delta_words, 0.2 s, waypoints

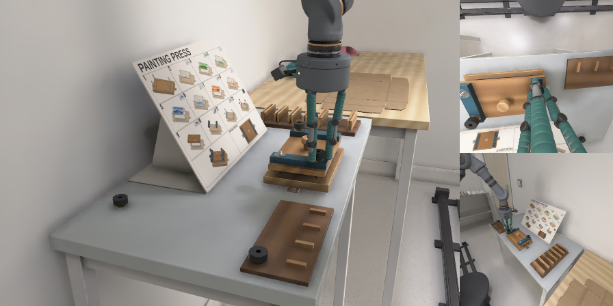R 174 338 834, 0 100 0, 31 0 -95, 27. Base. Camera 416, -1 37 93, 100 2 0

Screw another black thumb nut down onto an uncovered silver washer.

R right 0 tipaway 0 open 15 B500500500
